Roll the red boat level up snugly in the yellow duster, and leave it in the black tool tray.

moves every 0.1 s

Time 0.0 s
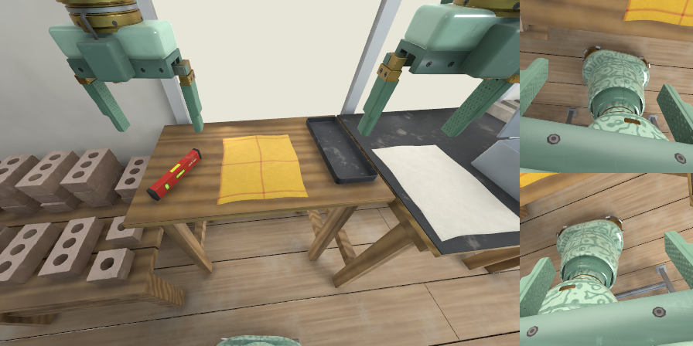C548 R551539303500600499600500499110e612503271 L460543312500600499600500500110e396499278

R500499499 L500499499
B501500500
B503499500
R500500500 L500500500 B506498500
B509496501
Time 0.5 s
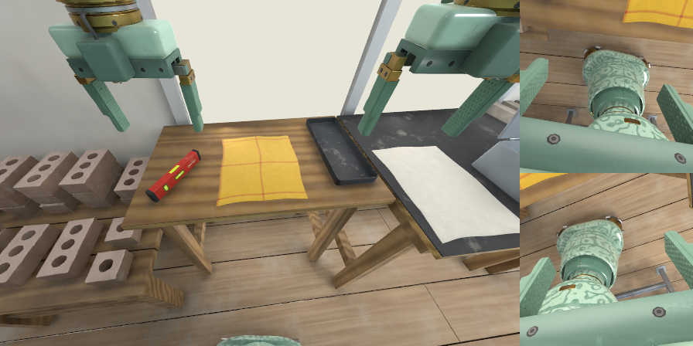C548 R551539303500600499600500499110e612503270 L460543312500600500600500500110e396499278

B512495501
B514494501
B516494501
B518493501
B520492501
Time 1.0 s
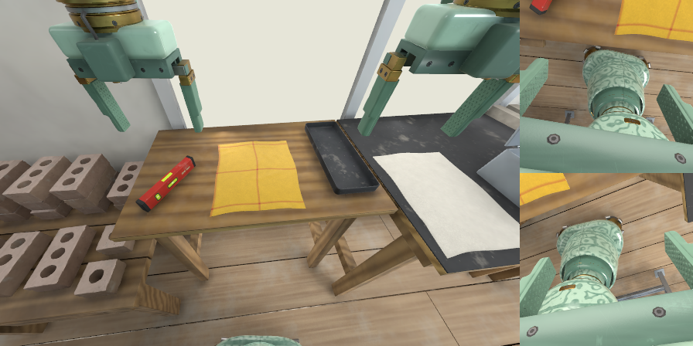C548 R551539303500600499600500499110e612503270 L460543312500600499600500500110e396499277

B522492501
B523492501
B523491502
B523491502
B523491501
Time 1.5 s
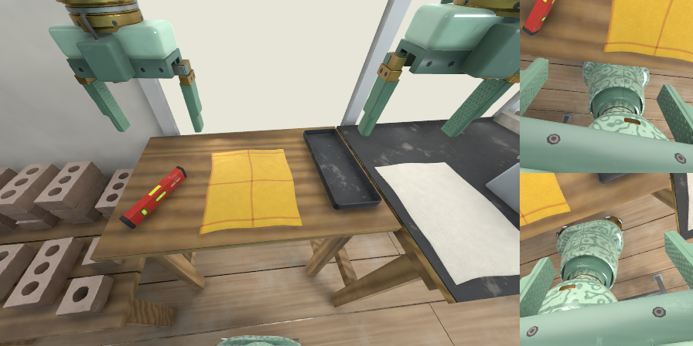C548 R551539303500600499600500499110e612503270 L460543312500600499600500500110e395499277

B523491501
B522492502
B520493501
B518493501
B517493501
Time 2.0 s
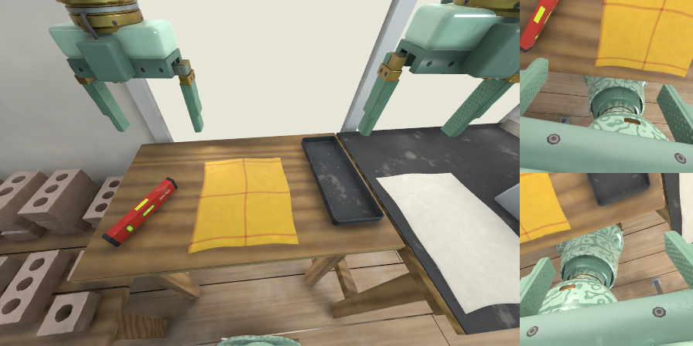C548 R551539303500600499600500499110e612503270 L460543312500600499600500500110e396499278

B515494501
B512496501
B509497501
B506497500
hold
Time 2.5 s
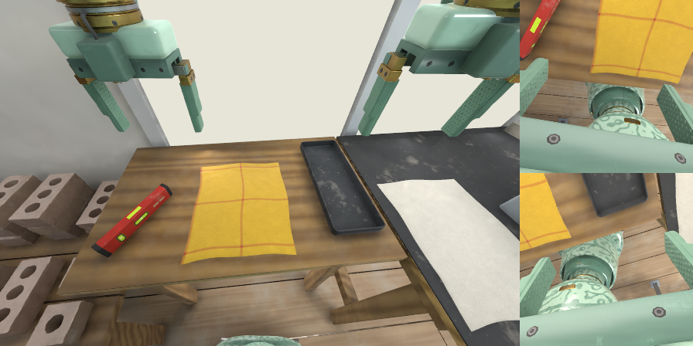C548 R551539303500600499600500499110e612503271 L460543312500600499600500500110e396498278

hold
hold
hold
hold
hold
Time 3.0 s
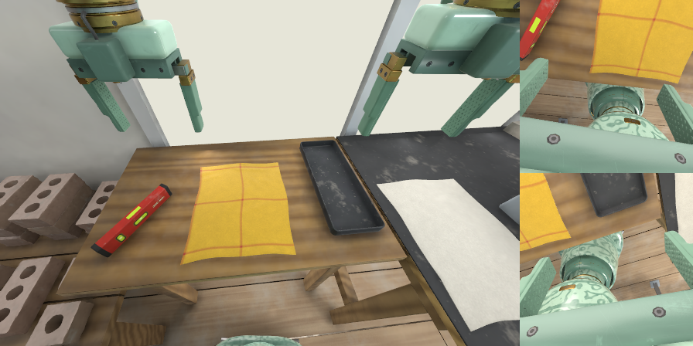C548 R551539303500600499600500499110e612503271 L460543312500600499600500500110e396498278

hold
hold
R497504498 L496505499500501500460
R494511497 L490512498500503500460
R488521496500499500500 L481522497500506500461
R484529494500498500500 L474530496500509500500
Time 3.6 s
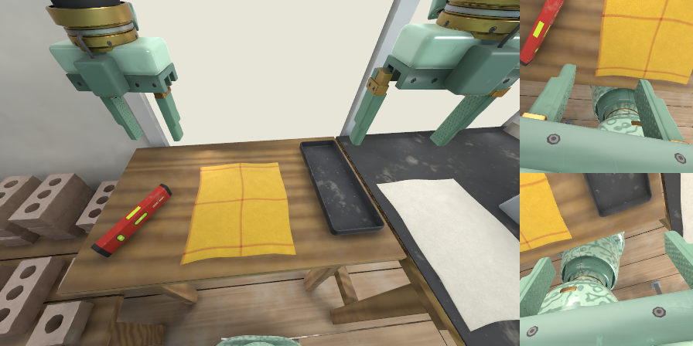C548 R549543302500600500600500499110e612506273 L457547311500600500600500497060e391503278

R480535493500498500500 L469535496500511500500
R479539492500498500500 L467538495500511500500
R479540492501497500500 L467539495500511500500
R478540492 L468538495500511500500
R478540492500498501500 L468538495501511500500
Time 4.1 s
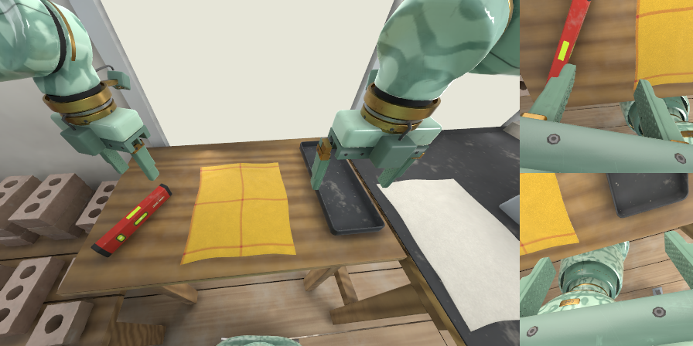C548 R537566298501600500600499504110e607515283 L438569309500600499597499474060e376521270

R479539492500498501500 L468538495501511501500
R481537492500498500500 L469536495500510501500
R483532493501498500500 L472533496500509500500
R487523495 L479524497500507500500
R492514497500499500500 L487514497500504500500
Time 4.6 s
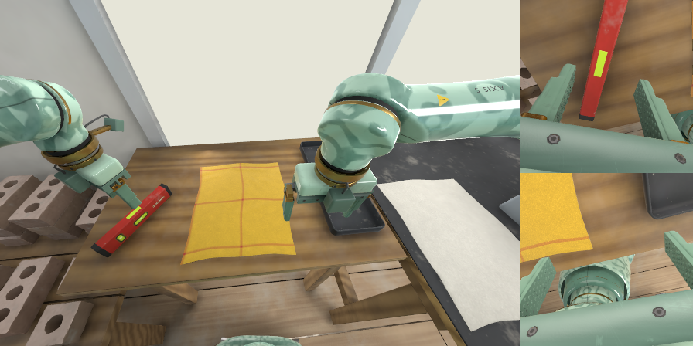C548 R527583294500600500600500507110e599525291 L423587307500600500591500458060e367534258

R497506498 L494506499
hold
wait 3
R500500500
L501499499
hold
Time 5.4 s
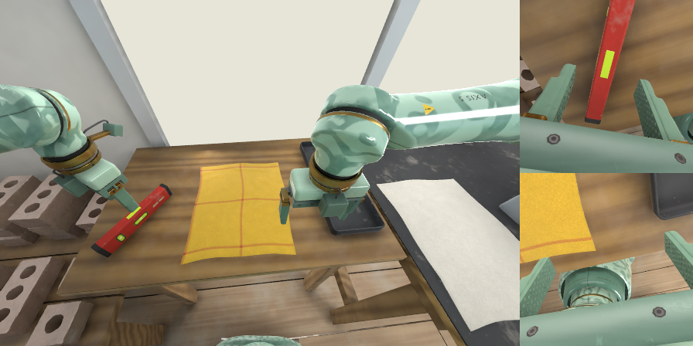C548 R526586293500600500600500508110e598526292 L421590306500600500590500456060e367535257

L500499499
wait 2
L500507499
L500516498
L500529498
L500538498
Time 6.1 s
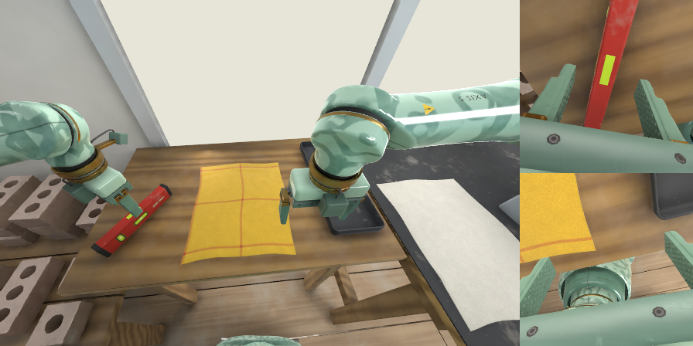C548 R526586293500600500600500508110e598526292 L420597306500600500590500456060e366537257

L499532499
L500521499
L500510499
hold
L500499500
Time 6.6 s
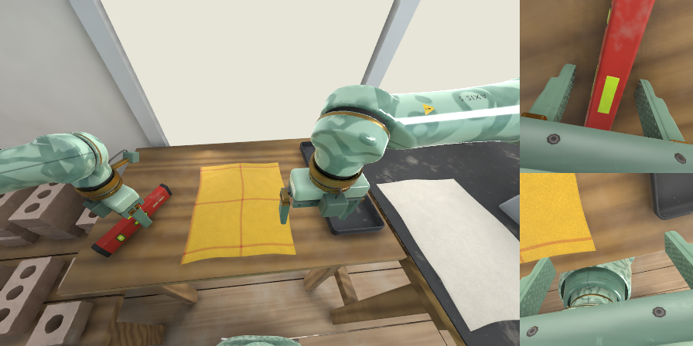C548 R526586293500600500600500508110e598526292 L420608305500600500590500456060e367541257

hold
L500499500500500500460
L500499500500500500460
L500499499500500500460
L500499499500500500477
hold
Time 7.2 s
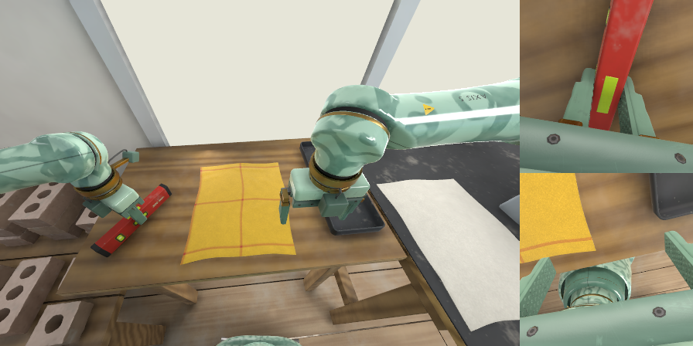C548 R526586293500600500600500508110e598526292 L420608305500600500590500456024e367541257

hold
L500498500
L501492500
L503484500
L514477502501497500500
L527475505500494500500
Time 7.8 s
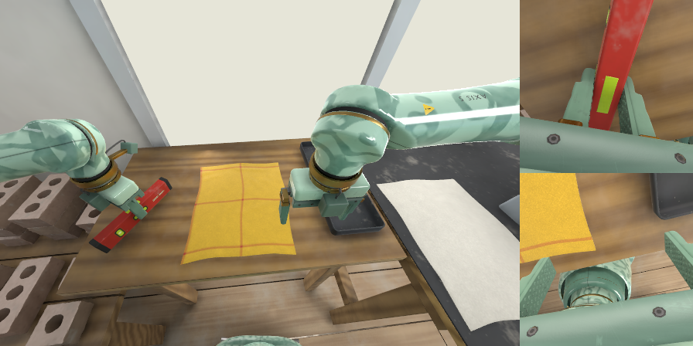C548 R526586293500600500600500508110e598526292 L425600306500600500591500459024e368539259

L540483508500491501500
L548495510500489500500
L552500511500489500500
L552501511500488500500
L552501510500488499500
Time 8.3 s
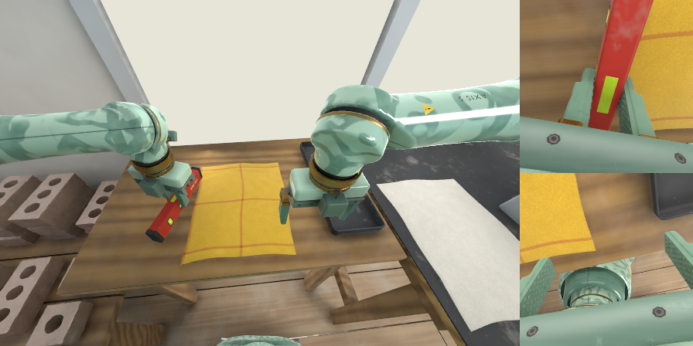C548 R526586293500600500600500508110e597526292 L451598312499600499598501479024e383535281

L552501510501488499500
L552501511501488499500
L552501511501488499500
L552502511500489499500
L550503511500489499500
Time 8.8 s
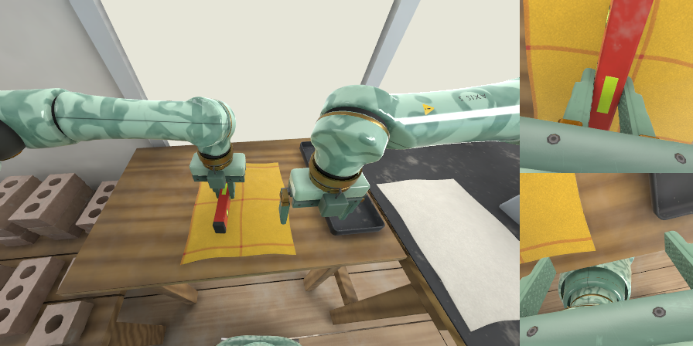C548 R526586293500600500600500508110e597526292 L480600318500600499600500501024e408533298

L537511508501492500500
L522518505501495499500
L509517502
L502512501
L500506500500500500500
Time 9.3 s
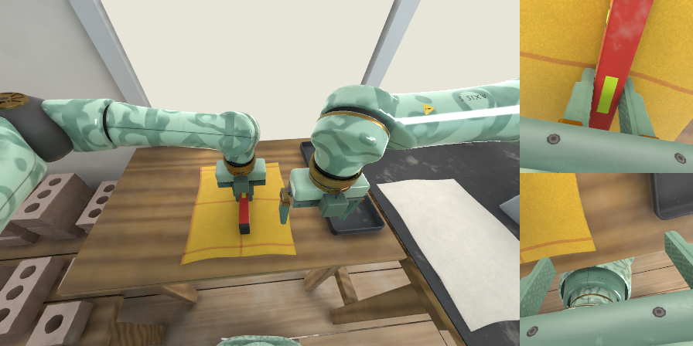C548 R526586293500600500600500508110e598526292 L489607320500600500600500508024e419537302

hold
hold
hold
L500499499500500500522
hold
hold
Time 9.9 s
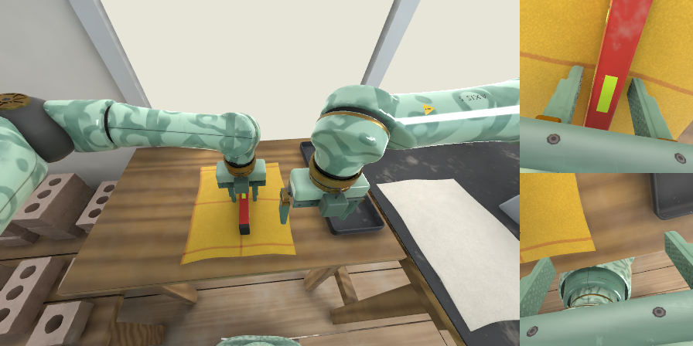C548 R526586293500600500600500508110e598526292 L489607320500600500600500508046e419537302

hold
R499501499500500500460 L500496500
R498503499500500500460 L500488500
R494506499500500500460 L503477502501500500490
R490510498500500500466 L507467507502500500500
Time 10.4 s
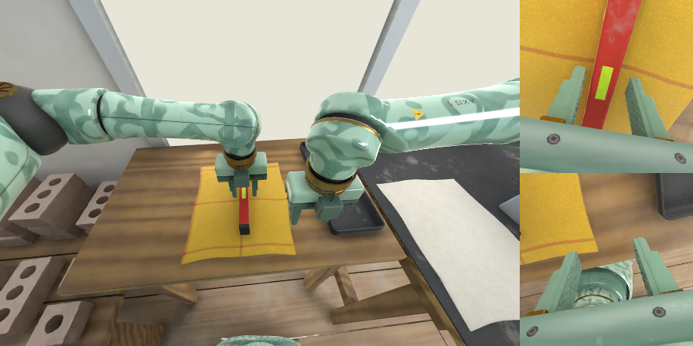C548 R524588293500600500600500508040e596527293 L490600321500600501600500508036e420533302

R487516497 L515472519504500500500
R485521497 L525488533506500501500
R485525497 L532501542508500501500
R487528497 L534505545509500501500
R492527498 L533508544509500500500
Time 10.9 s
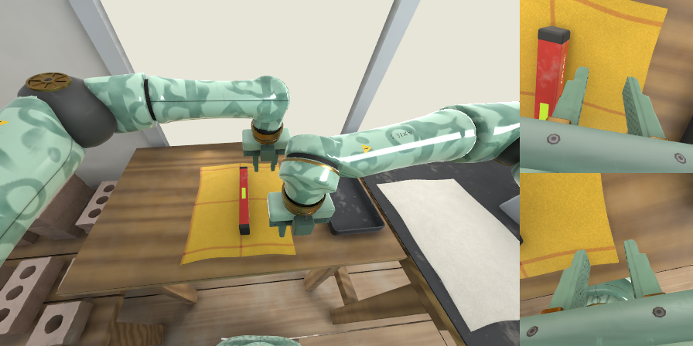C548 R517601292501600499600499508036e588534298 L505596341498599513600501508036e437532304

R497523499 L532514542509500500500
R500519499 L524522533507500500500
R500514499 L512530517
R499509500 L503529505
R499506500501500500500 L500520501502500499500
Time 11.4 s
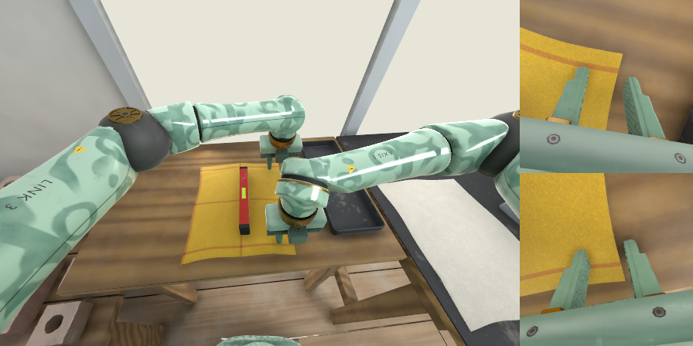C548 R516609292500600499600500508036e586540298 L513608352498598519600500508036e453542303

R500504500 L500511500
R501504499
hold
hold
R497503499 L496503500
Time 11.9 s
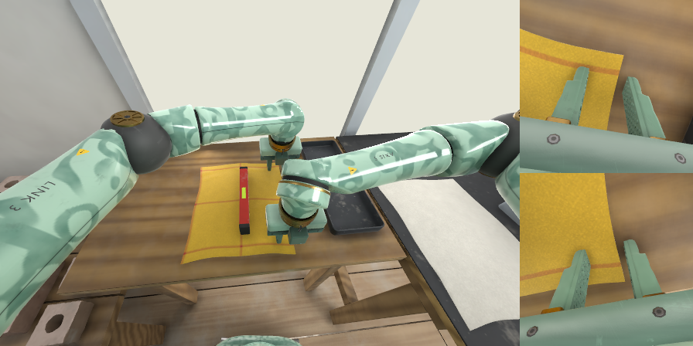C548 R516610292499600501600501507036e587540299 L513610352498598521600500508036e452544304

R493503499500500499484 L492502499500500500484
R490502499 L489502499
R491502499500500499475 L490502499500500500466
R495502499 L494502500
R498502500 L497502500
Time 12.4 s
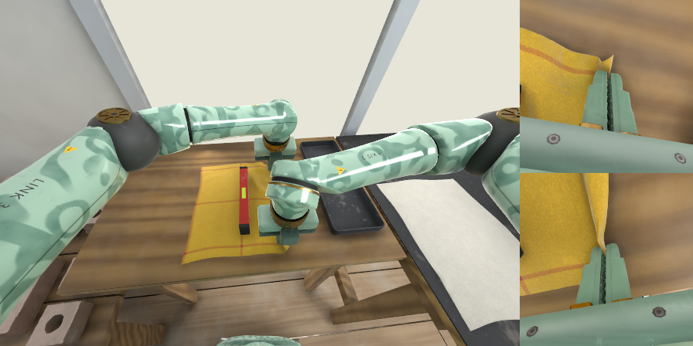C548 R512609291500600500600500508003e582540300 L509610352498598521600500508002e448543304

hold
L498501500
R501497499 L500497500
R503492499 L502492499
R503488499 L503487499
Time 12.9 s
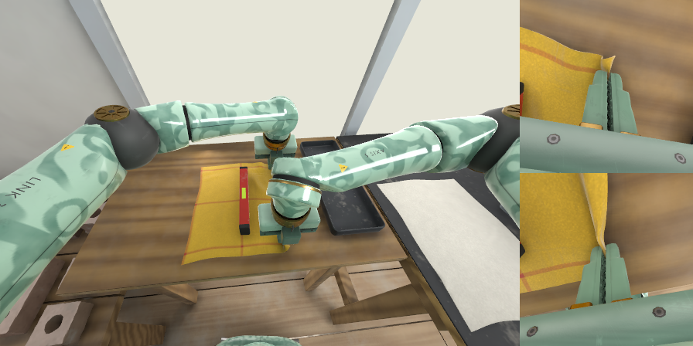C548 R513607291500600501600500508003e583539300 L509608352498598521600500508002e448542304

R503487498 L503487498
R502492498 L502492499
hold
hold
hold
hold
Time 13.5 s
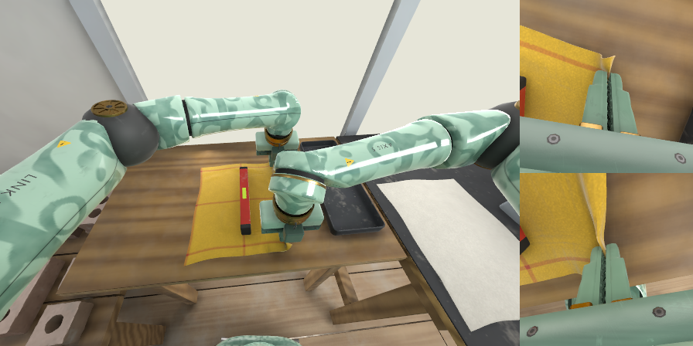C548 R513605291500600501600500508003e584537299 L510605352498598521600500508002e448540304

R497493499 L497493499
R493485499 L492485499
R485476498e486490504 L485476498500500498500
R477471497499500499500 L478471497500500497500
R470473497499500498500 L470473497500500496500
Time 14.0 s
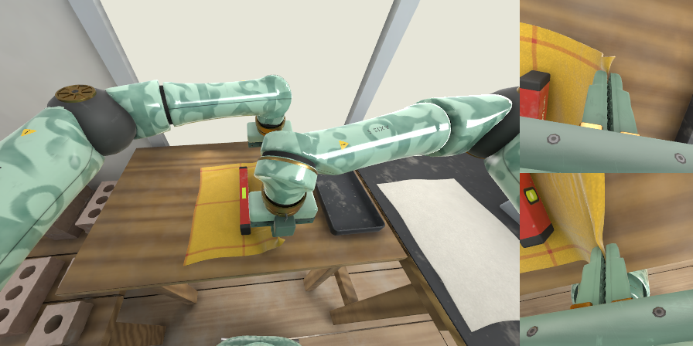C548 R507595290501600500600499508003e577532301 L504595351500598522600498508002e439534304

R465478497500500497500 L465479496500500494500
R463487496501500497500 L463487496500500490500
R465496496501500496500 L464495496500500488500
R470505497501500495500 L469505497501500486500
R477511498501500494500 L476511497501500485500e456519484
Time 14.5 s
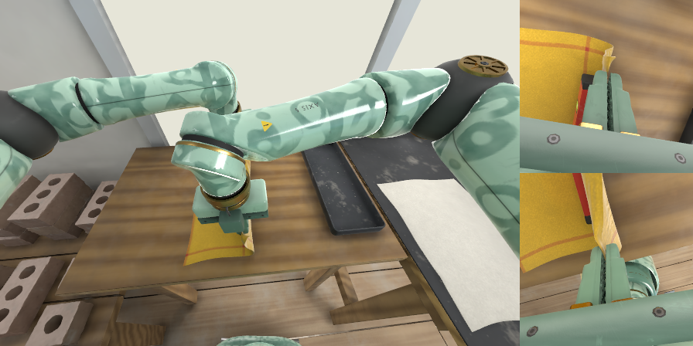C548 R490589289508600501599492508003e554526302 L487590350516596522598482508002e412536300

R483515498501500494500 L482516498501500485500
R487518498500500495500e477512498 L487518499501501487500
R491518499500500497500 L491519499500500491500
R495514500501500498517 L495514500500500495518
R496507499 L496507499
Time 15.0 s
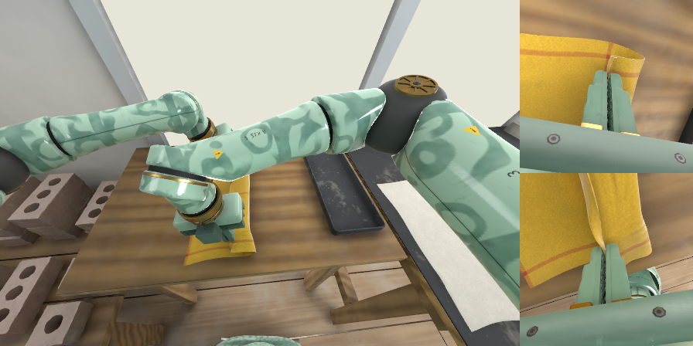C548 R482599288517599501598483508003e542531301 L479599349537590523591460508002e399546293

R495502499500500500500 L495502498
R492498499 L491498499
R489494499500500501538 L489495499
R492484500500500504500 L492491498500500502500
R498476502500500508500 L496488498500500506534
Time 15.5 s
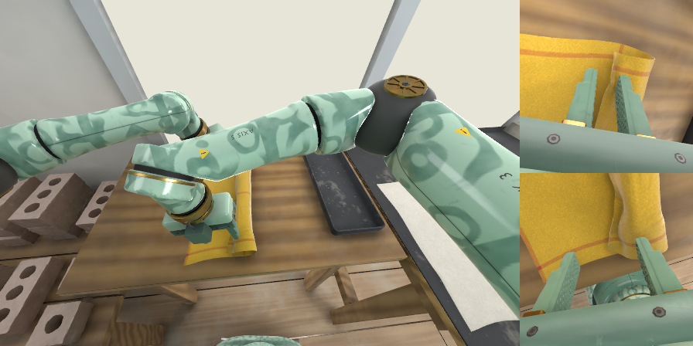C548 R478597288515599501599485508058e540530300 L474599349537590524592460507020e396546291

R508481508499500513500 L500485497499500509500
R517492514498500516500 L502485495497500510500
R521498517498500517500 L508491489495500510500
R522498517499500517500 L513497484494501510500
R522498517499500517500 L516501480493501510500
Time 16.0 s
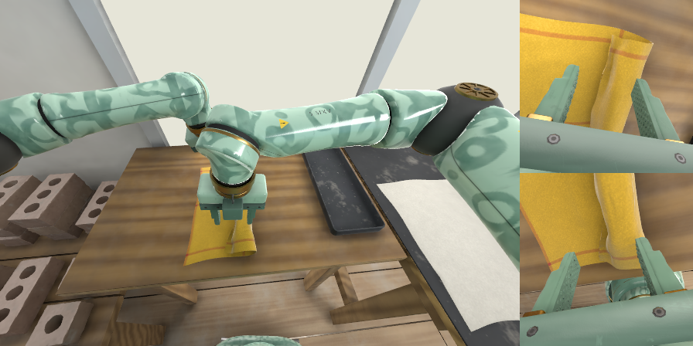C548 R486591296486599499599514507058e565535303 L477593344521596518597478508054e403537296

R522498517499500517500 L517503479492501510500
R522499517499500517500 L517504479492501510500
R522498517499499517500e550527482 L517504480492501510500
R522498516499499517500 L515506482493501508500
R521498516499500516500 L512509486494501506500
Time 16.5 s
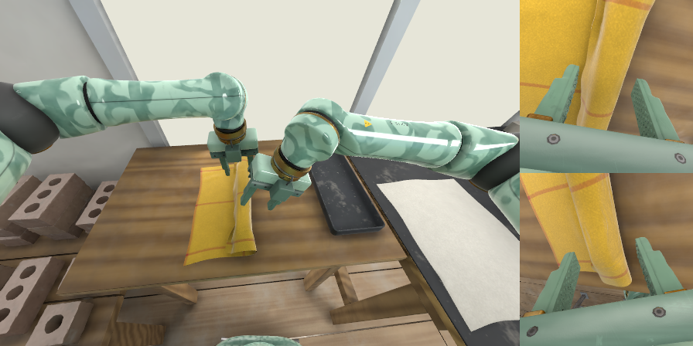C548 R498590305455589497589546507058e593548295 L486596333503600503600497508054e418532302

R516498512499500512500 L507515491
R510498508499500508500 L502519496499500501500
R504499503 L499515499
R501499501500500501500 L500509500
L500504500
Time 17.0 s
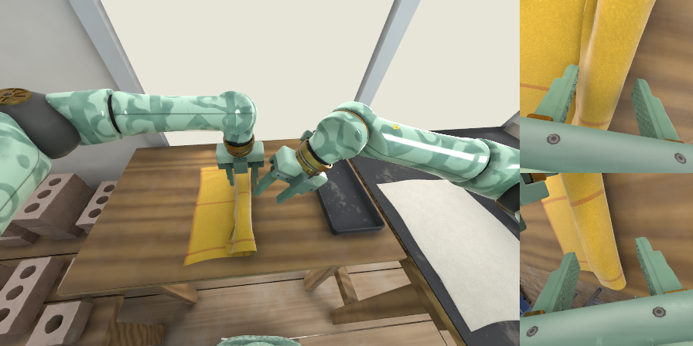C548 R503590309443582496582557507058e602553289 L488603331500600500600500508054e421536303

R500500499
hold
L500499499500500500468
hold
hold
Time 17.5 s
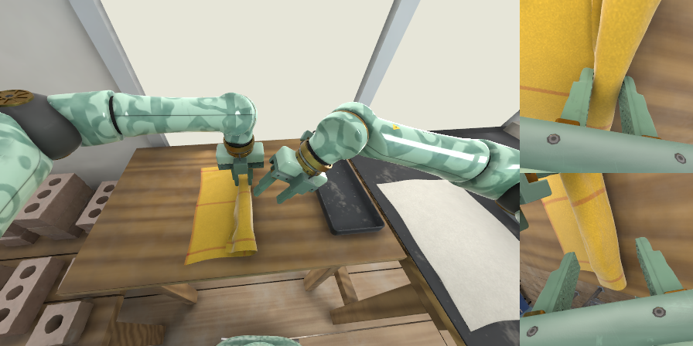C548 R503590309443582496582557507058e602553289 L488604331500600500600500508026e421536303

hold
hold
L500499500500500500495
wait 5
R500499499
hold
hold
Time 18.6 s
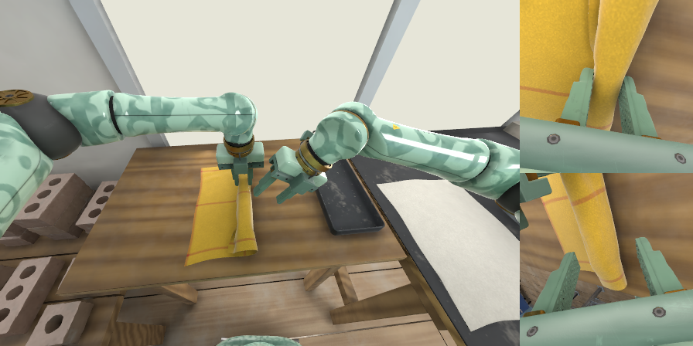C548 R503590309443582496582557507058e602553289 L488604331500600500600500508026e421536303

hold
hold
R499500499 L500499499500500498500
R497501499 L499499499501500494500
R494501499 L498500499501500489500
R492502499 L498500499501500485500
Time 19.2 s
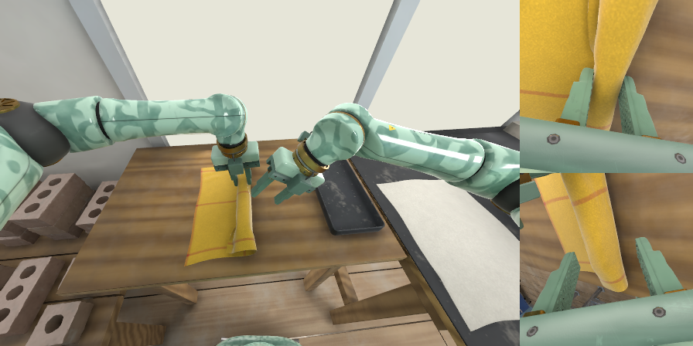C548 R501590309443582496582557507058e601553290 L487604331512599501599488508026e416538301

R491503499 L497500499501500483500
R491503499 L497500499501501482500
R491503499 L498501499501501482500
R491504499 L498501499501500482500
R491505499 L498501498501500482500
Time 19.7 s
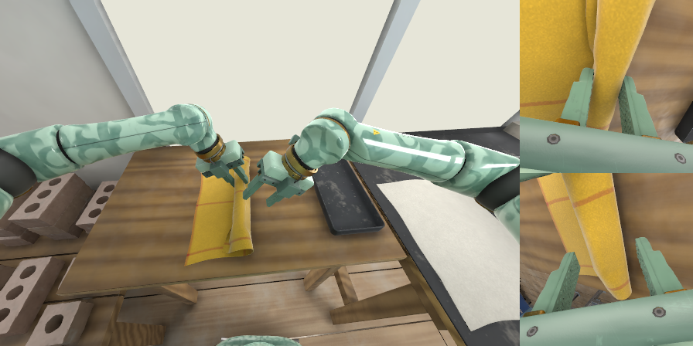C548 R497592309443582496582557507058e597555292 L486603331541591503591459507026e400548294

R491505499 L498501498501500483500
R491506499 L498502499501500483500
R491507499 L498502499501500482500
R491507499 L498502499501500482500
R491508499 L498502499501500482500
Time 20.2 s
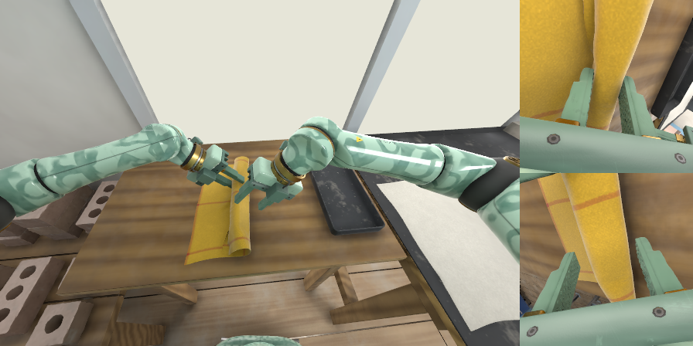C548 R491596309443582496582557507058e593557294 L484604331570571506571429506026e389559283

R491512499 L498502499501501483500
R489515498 L498501499501500485500
R489515498 L499501500501500491500
R490512499
R495507500
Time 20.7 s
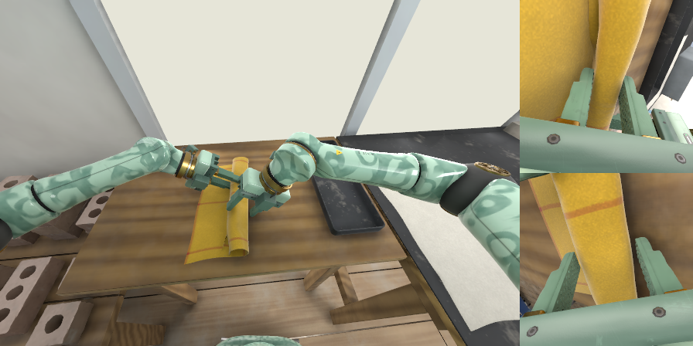C548 R486604308443582495582557507058e587561295 L483605331582557506557418504026e386567277

R499502499
R500500499
R500500499500500500481
hold
hold
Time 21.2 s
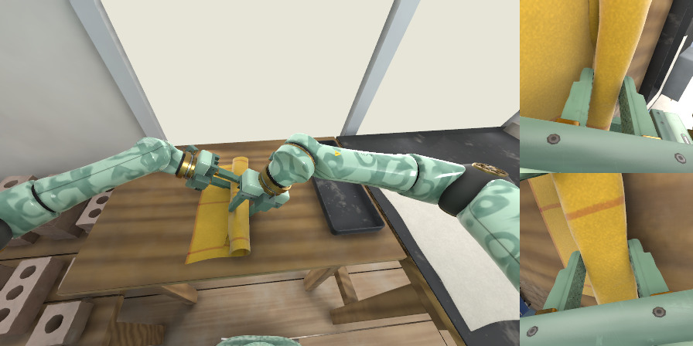C548 R485604308443582496582557506043e587562295 L483605331582557506557418504026e386567277

R500500500
L500500499500500500512
R500500500500500500494
hold
L500500500
L499499500
L495496499
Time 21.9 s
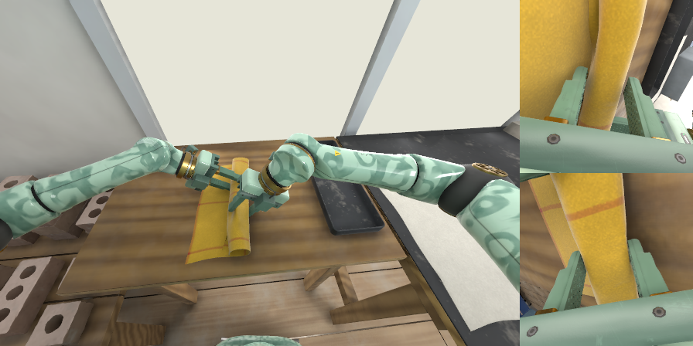C548 R485604308443582495582558506043e587562295 L483605331582557506557418504038e386567277

L489491499
L481487498
L475486497
R500500499501500497500 L469485497
R499501499501500494500 L466484497
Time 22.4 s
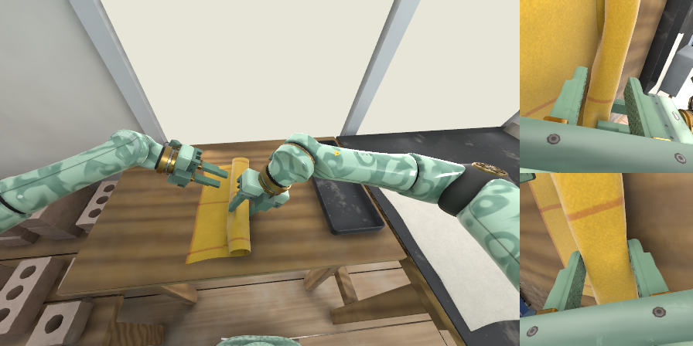C548 R485604308444583496582556506043e586561295 L471598330582557507557418505038e379562271

R498501499501500490500 L473488497
R498501500501501486500 L483492498
R497502500501500483500 L492496499
R496502499501500482500 L497498500
R497502499501500482500
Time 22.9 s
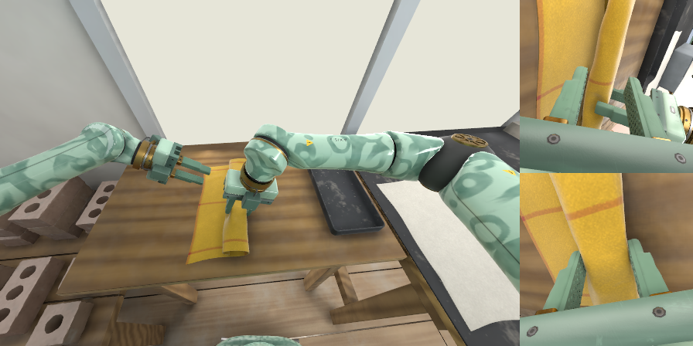C548 R484605308468595497594532507043e573550301 L463594329582557506557418505038e375560267

R497501499502500482500
R497501499502500483500
R498501500501501484500
R498500500501500488500
R499500499501500493515
